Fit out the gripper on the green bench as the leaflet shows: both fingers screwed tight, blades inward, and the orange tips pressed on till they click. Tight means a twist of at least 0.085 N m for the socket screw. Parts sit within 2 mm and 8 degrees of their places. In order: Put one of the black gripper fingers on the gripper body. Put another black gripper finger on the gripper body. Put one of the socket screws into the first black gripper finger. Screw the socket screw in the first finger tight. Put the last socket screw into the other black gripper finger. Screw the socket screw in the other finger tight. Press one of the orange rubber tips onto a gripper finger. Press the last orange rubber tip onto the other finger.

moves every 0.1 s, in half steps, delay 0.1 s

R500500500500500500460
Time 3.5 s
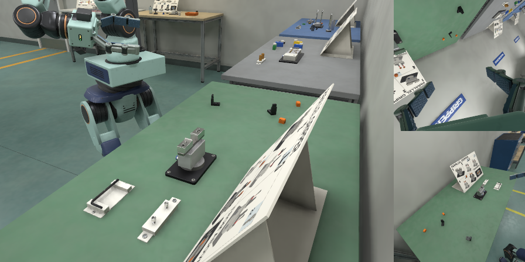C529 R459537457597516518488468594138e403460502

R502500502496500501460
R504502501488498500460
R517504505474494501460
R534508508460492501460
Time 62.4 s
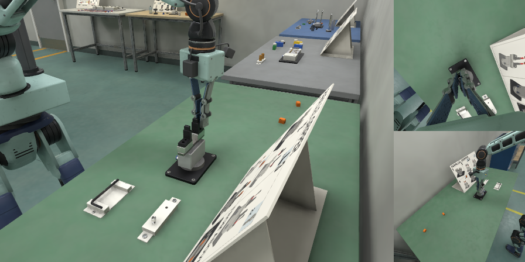C529 R503583418500600500559500419008e421484435

R504500497500558500500
R502500500500522500500
hold
hold
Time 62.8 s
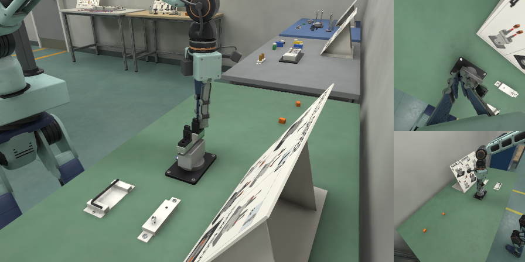C529 R503583418500600500535500406008e422485436

R498500502500454500507
R497500505500412500500
R495502505500396500500
R494500503500398500500
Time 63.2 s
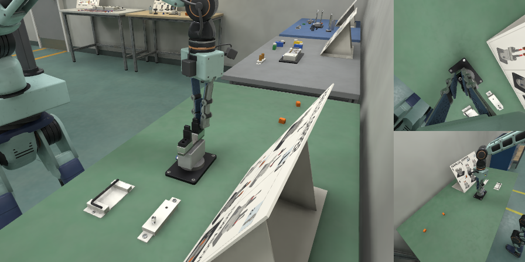C529 R503584419500600500577500436015e421484433

R494500503500396500500
R492500501500396502500
R492500501500396502500
R494500499500412500492
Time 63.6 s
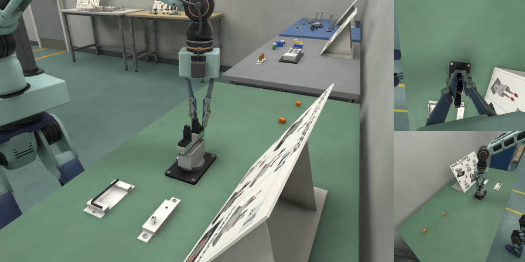C529 R501584419500600500600500510015e419484428

R500500500500486500500
R504500501500568500500
R508500501500606500500
R508500499500612500500e511502530
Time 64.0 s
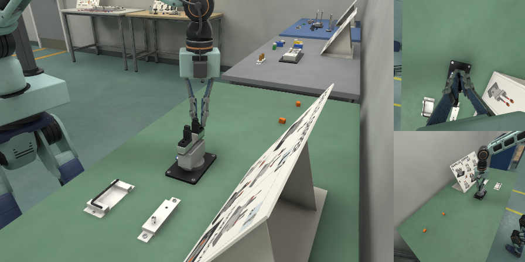C529 R502583419500600500598500481008e420484430

R508500497500610498497e509502531
R508500497500610498500e509502527
R505500495500610500500
R503500495498596500507
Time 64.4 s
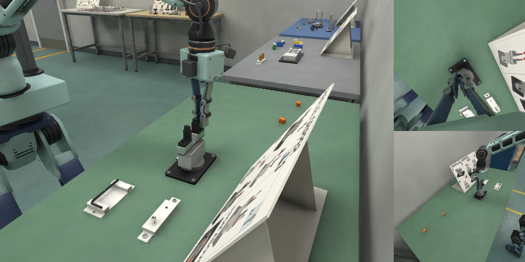C529 R503583418500600501552501415008e422485435

R502500500498518500500
R498502502500434500500
R494502503500396500500
R493500505500388500500
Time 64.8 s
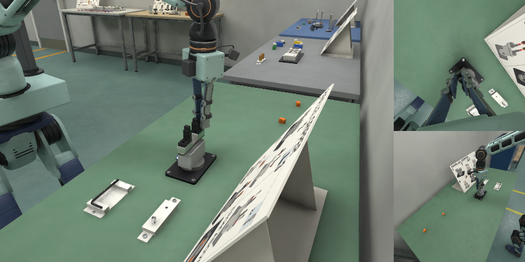C529 R503584418500600500572500431015e421485434

R493498505500388500500
R494500501500392500500
R492500499502390500500
R494500499502404500492
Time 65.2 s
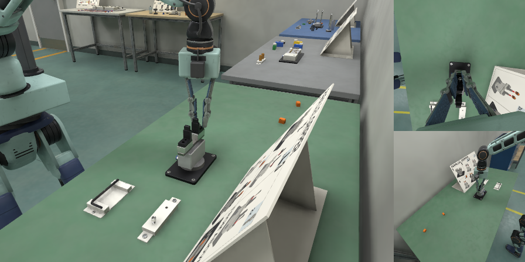C529 R501584419500600500600500508015e419484428

R500498500500482500500
R504500501500564500500
R507500503500604500500
R508500499500612500500
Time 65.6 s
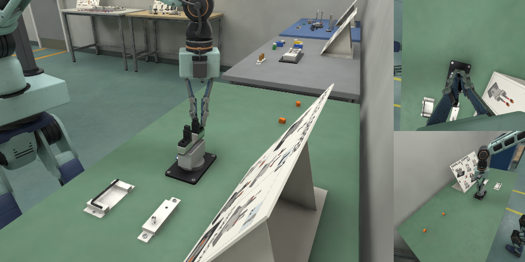C529 R502583419500600500598500482008e419484430

R508500499500612500497
R508500497500612500500
R505500495498610500500
R505500495498594498507
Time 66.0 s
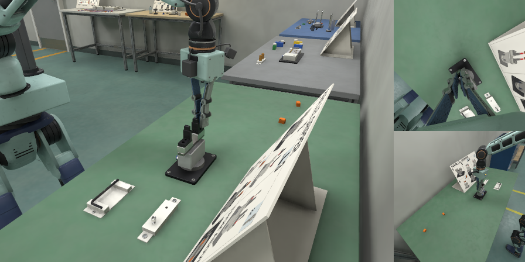C529 R503583418500600500552501414008e422485435

R502500500500516498500
R497502505500434500500
R494502503500396500500e494496487
R494500503500390500500
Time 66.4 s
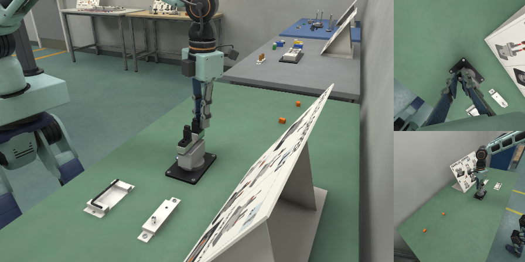C529 R503584418500600500572500431015e421484434

R494498503500388500500
R492500501500388500500
R492500501500390500500
R494500501500404500492
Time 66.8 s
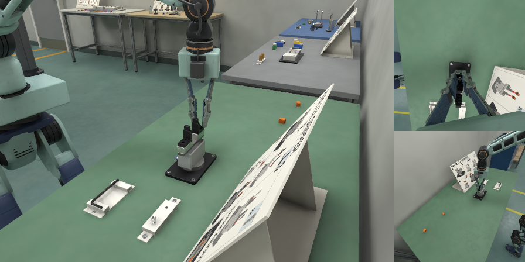C529 R501584419500600500600500507015e419484429

R498498500500478500500
R502500500500560500500
R508500501500598500500
R508500499500604500500
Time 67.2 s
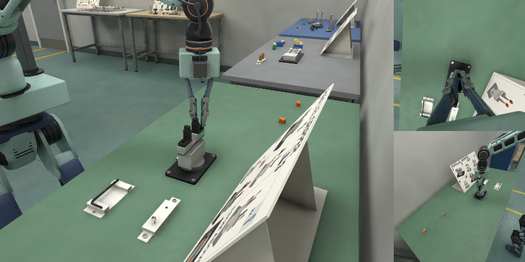C529 R501583419500600500599500485008e419484430

R508500497500604500497
R506500497500604500500
R505500495498604500500
R503500495498596500500
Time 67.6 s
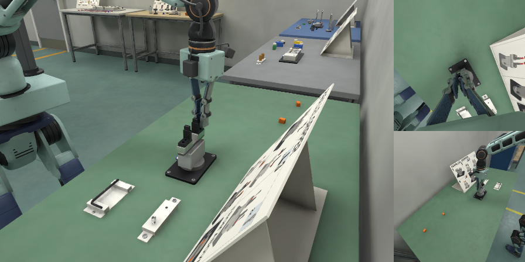C529 R503584418500600500559501419008e422485435

R502500498500560498500
R500500500500520498500
R500500500
hold
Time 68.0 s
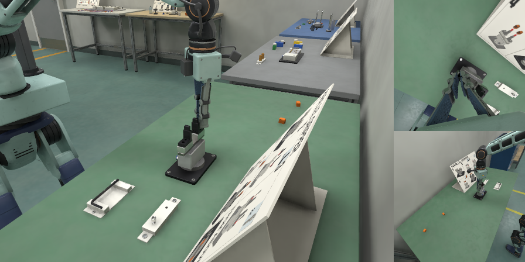C529 R503584418501600500536500407008e422485436

R500500500500492500507
R498500502500460500500
R494500503500424500500
R494500499500406500500
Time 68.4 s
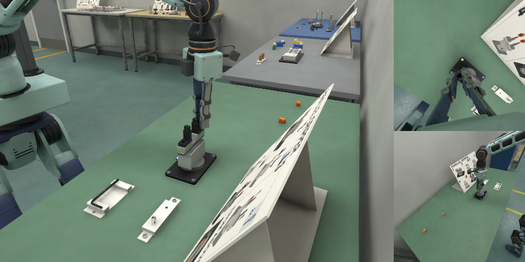C529 R503584418501600500561500421015e421484434

R493500497500404500500
R496500501500410502500
R496500503500418500500
R496500501500422500500
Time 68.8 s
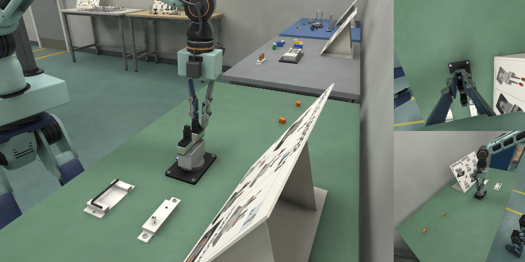C529 R502584418500600500597500477015e419484430

R496500499500430500485
R500500500500480500500
R502500500500534500500
R502500500500556500500e506498521
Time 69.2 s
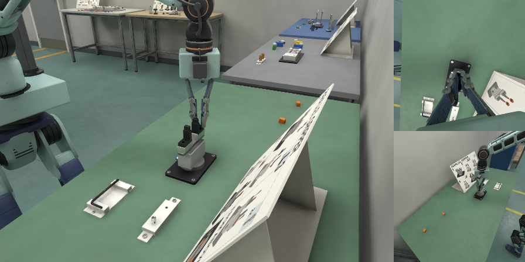C529 R501584418500600500600500493008e419484429

R502500500500560500500
R502500500500562500500
R502500500500560500500
R502500500500560500500
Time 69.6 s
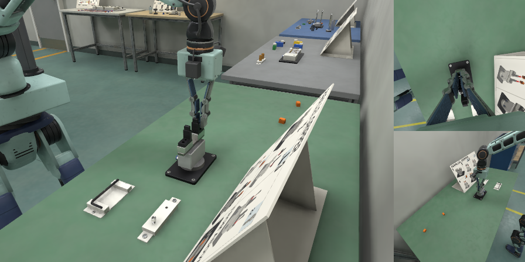C529 R502584418500600501586500450008e420484432

R502500500498560500500
R502500500498562500500
R502500498500556500500
R502500500500534500500
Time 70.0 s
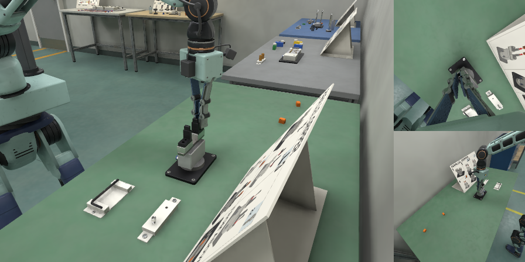C529 R502584418500600500556500417008e421484435

R500500500500512500500
hold
hold
R500500502500468500510
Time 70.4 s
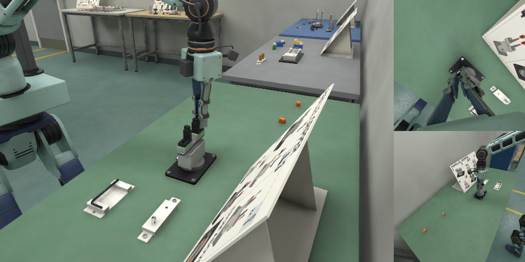C529 R502584418500600500551500414008e421484436

R498500502500438500507
R498500502500428500500
R498500500500426500500
R496500501500424500500
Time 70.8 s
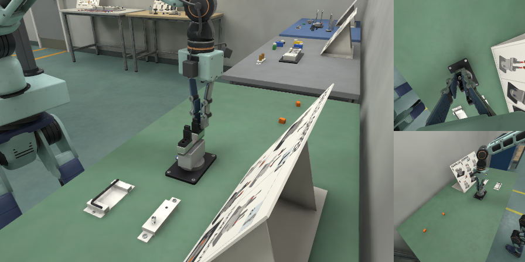C529 R502584418500600500587500451015e420484432

R496500501500424500500
R498500500500422500500
R498500500500432500485
R498500498500480502500
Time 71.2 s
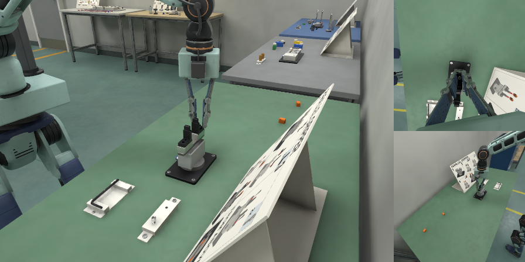C529 R501584418501600500600499504012e419484429

R502498500500534500500
R502500500500558500500
R502500500500560500500
R502500500500560500500
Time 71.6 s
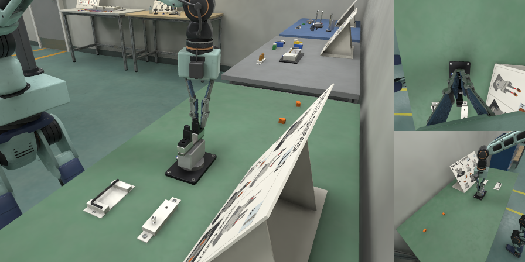C529 R502584418500600500596500471008e420484430

R502500500500562500500
R502500500500562500500
R502498500500560500500
R502498500500558500500
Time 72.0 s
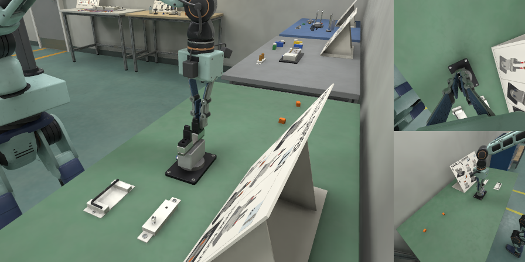C529 R502584418500600500572500431008e421484433

R502498500500556500500
R502498500498536498500
hold
R500498500500500500500
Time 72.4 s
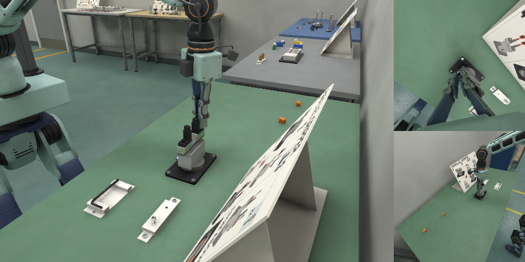C529 R502584418500600500551499414008e421484435

hold
hold
hold
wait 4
R498498500500470500510
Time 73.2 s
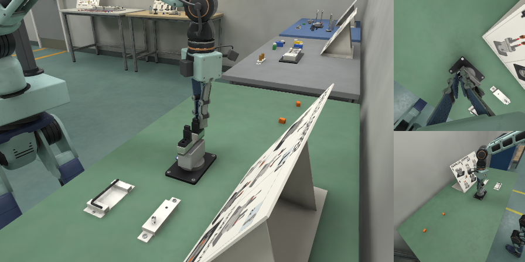C529 R502584418500600500552500414008e421484435

R498498502500438500507
R498498502500426500500
R496500501500426500500
R496500501500426500500e496498489
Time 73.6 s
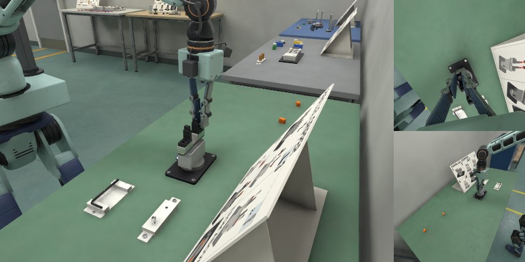C529 R502583418500600500587499450015e420484432

R496500501500422502500
R498500500500420502500
R498500500500432500485
R500500500500482500500
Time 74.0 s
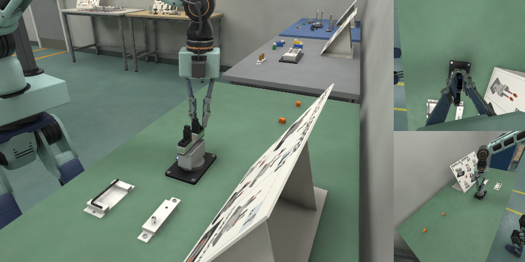C529 R501583418500600500600500504013e419484429

R502500500500534500500
R502500500500556500500
R502500500500560498500
R502500500500562498500
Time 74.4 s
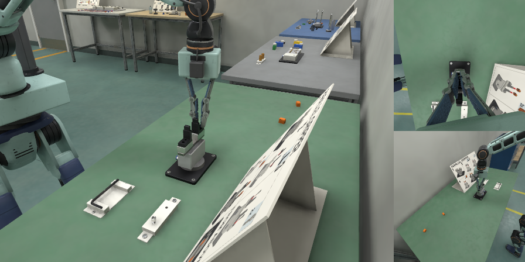C529 R501583418500600500596500471008e419484431

R502500500500562500500
R502500500500560500500
R502500500500560500500
R502500500500560500500
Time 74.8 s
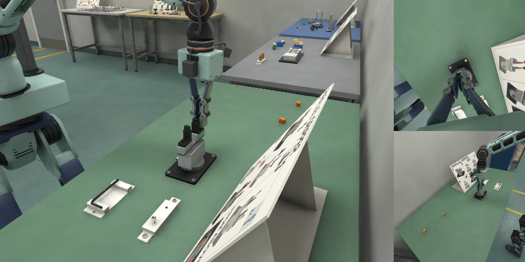C529 R502583418500600500572500431008e420484433

R502500500500556500500
R502500500500536500500
hold
hold
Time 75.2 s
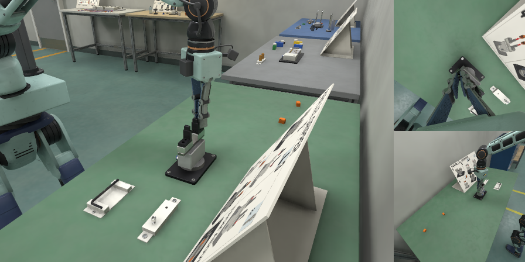C529 R502583417500600500551500414008e421484435

R500500502500468500510
R498500502500438500507
R498500502500426500500
R498500500500426500500
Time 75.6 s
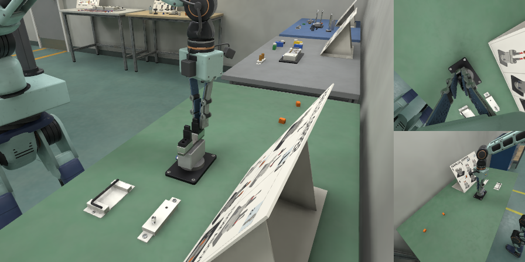C529 R502583418500600500578500438015e420484433

R498500500500424500500
R496500501500422500500
R496500501500420500500
R498500500500432500485
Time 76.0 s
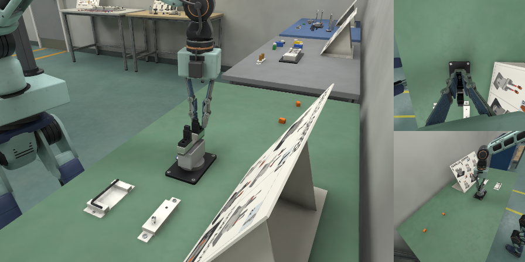C529 R501583418500600500600500492015e419484429

R500500500500480500500e500500502
R500500500500532500500
R502500500500558500500
R502500500500562500500
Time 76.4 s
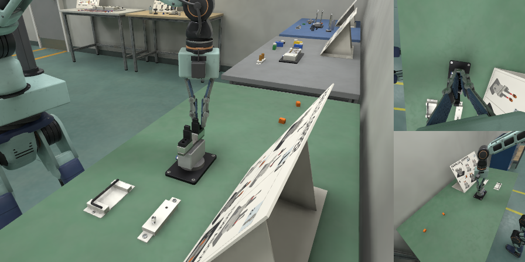C529 R501583418500600500598500482008e419484430

R502500500500560500500
R502498500500562500500
R502498500500562500500
R502498500500560500500
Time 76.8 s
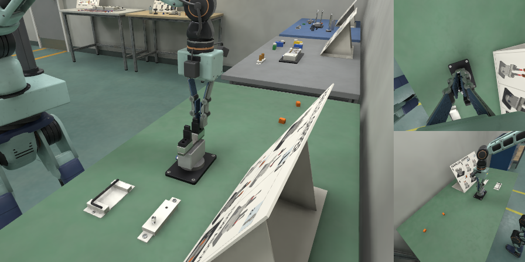C529 R502583418500600500580500440008e420484433

R502498500500560500500
R502498498500558500500
R500498500500536500500
hold
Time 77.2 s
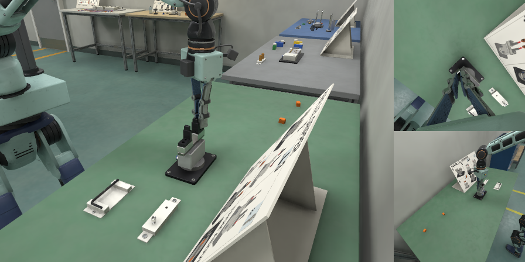C529 R502583418500600501552501415008e421484435

hold
R498498500500470500510
R498500502500440500507
R498500500500428500500
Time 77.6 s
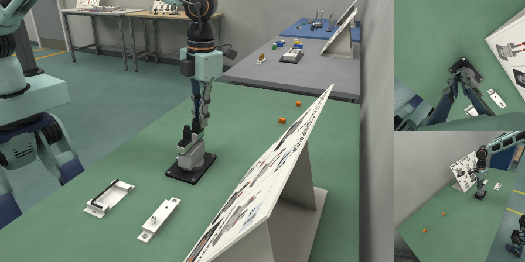C529 R502583418500600500569500428015e421484434

R498502502500426500500
R496500501500426500500
R496500501500424500500
R498500500500424500500
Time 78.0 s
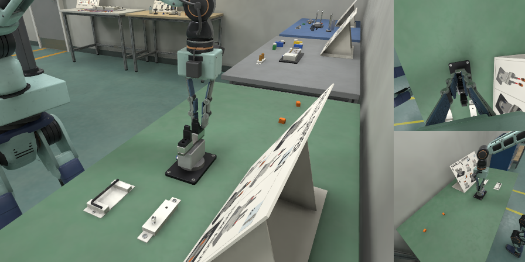C529 R501583418500600500597500477015e419484430

R498500500500430500485
R498500500500480500500
R502500500500534500500
R502500500500558500500
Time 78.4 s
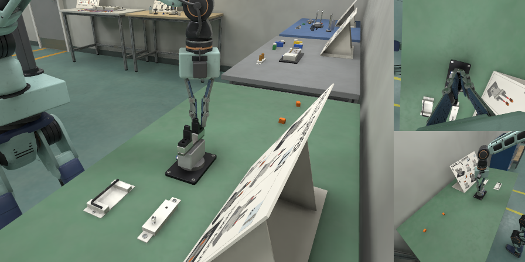C529 R501583418500600500600500494009e419484429

R502500500500562500500
R502500500500560500500
R502500500500560500500
R502500500500562500500
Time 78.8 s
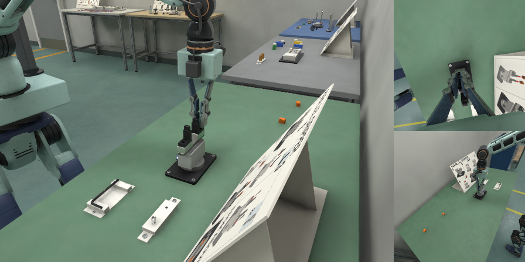C529 R502583418500600500587500450009e420484432

R502500500500562500500e506498521
R502500498500560500500
R502500498498556500500
R500500498498534500500
